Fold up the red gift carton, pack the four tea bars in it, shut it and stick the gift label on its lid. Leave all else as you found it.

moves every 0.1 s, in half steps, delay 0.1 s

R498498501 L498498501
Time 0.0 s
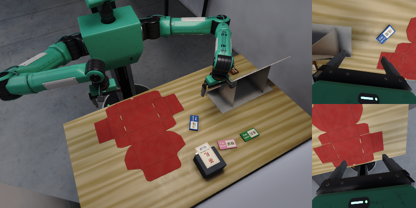C556 R437678371500600500406500466110e344636366 L570702401499600500406499465110e588659492

R498494501 L498492501
R496482502e502484499 L496480502e500484496
R496464502e500466500 L496464502e500464496
R496450502e502456499 L496450502e500454496
R497446504e504456498 L496444502e499454494
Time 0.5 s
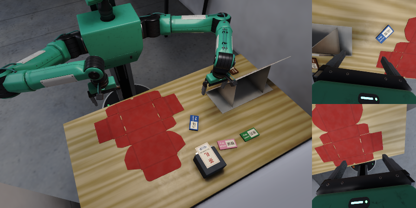C556 R436673371500600500406500466110e344632366 L570697401499600500406499466110e588655492

R498446501e504454498 L498444501e499454494
R498450501e502454499 L498450501e499454494
R498454501e502456499 L498454501e500456496
R496456502e502458499 L498454501e500456496
R496464502e501462497 L499462503e500458496
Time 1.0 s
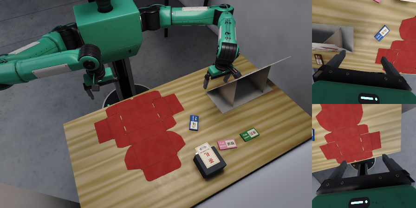C556 R437660371500600500406500466110e345620366 L570684401499600500406499466110e588643492

R496478502e501474497 L497476504e501470497
L496492502
hold
hold
hold
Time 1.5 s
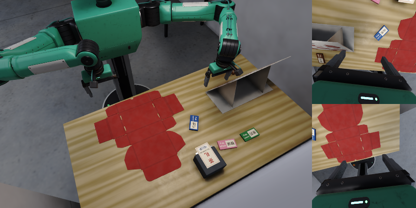C556 R436656371500600500406500466110e344614366 L570681401499600500406499466110e588637492

hold
B496499499
B487497497
B474493495
B462490493
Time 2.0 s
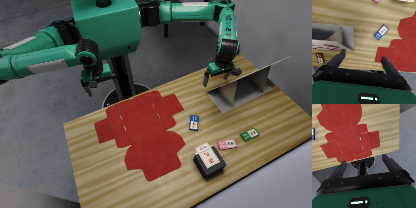C556 R435657373500600501406500467110e343614368 L568681402499600500406499466110e587637493

B452487491
B444485489
B438484488
B436484487
B437484487
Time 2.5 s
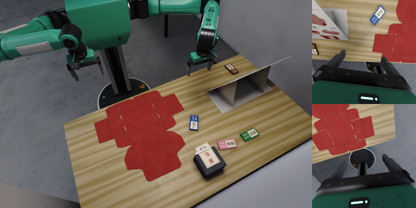C556 R413656397500600500405500470110e323614393 L548680421499600500405499469110e572637510

B441485489
B448487490
B458489492
B470492494
B482495496
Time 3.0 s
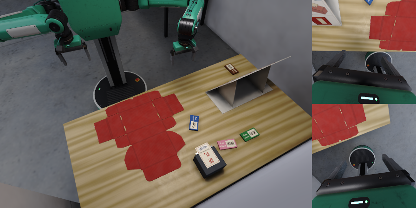C556 R394656421501600500404500474110e303614421 L529680440499600500404499473110e555637528

hold
hold
hold
hold
hold
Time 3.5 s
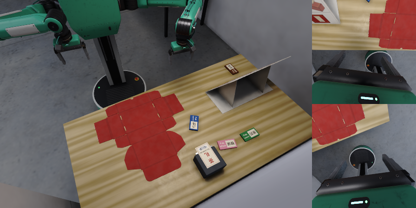C556 R392657423500600500403500474110e300614426 L528681441499600500404499474110e553637530

hold
hold
hold
hold
hold
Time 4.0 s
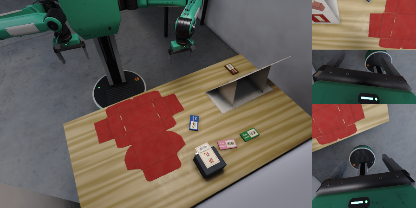C556 R392656423500600500403500474110e300614426 L527680442499600500404499474110e553637531

R522494523511510490490 L492506497503490507460
R553490545523522478500 L486514489507478514460
R596482565539540466500e528518484 L479526479512464525460
R627472578552556457500e532528480 L473532473517450534460
R644456581565568455500e541532478 L469534468519444540460
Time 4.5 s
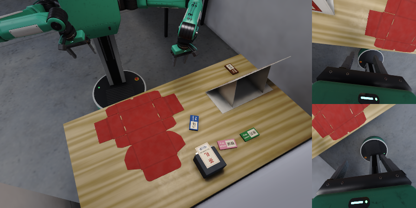C556 R406654433519596518402520497100e303616424 L524684438485599505411489455047e552639527

R644442572573572458500e539536479 L467534465518442542463
R635430554578572464500e538534482 L465532464518440542500
R626424539581570470500e534534483 L466532463520440541500
R616422519584570472500e531528487 L465530459519440540500
R608424499586568476500e529516490 L466532457517440540500
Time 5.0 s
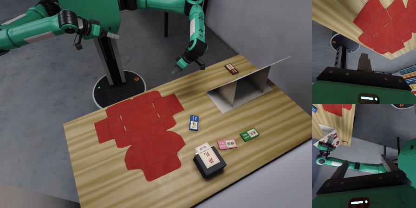C556 R441638448566561544432523570100e313623419 L517694428447585504455475415000e551645520

R598428477588566480500 L468532458517442540500
R589436463590564483500 L470532457518442542500
R578446445592564484500 L471534454518440542500
R569458431592562484500 L472536456517440540500
R556472417592562484500 L475538459517444539500e496534502
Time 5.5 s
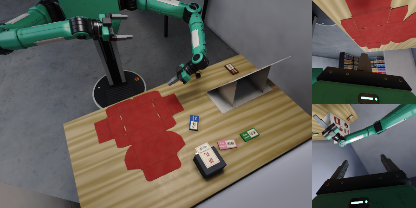C556 R466622439594518528481459589100e321621419 L510703416423561480513485402000e550655519

R546488407592562484500 L481540465514452533500e495534504
R533506395592562484500 L486540476510470520500e492538497
R522524389591562482500e546470509 L490534489503486507500e491538495
R508542387589564481500 L493518495499496503500
R496560386589566481500
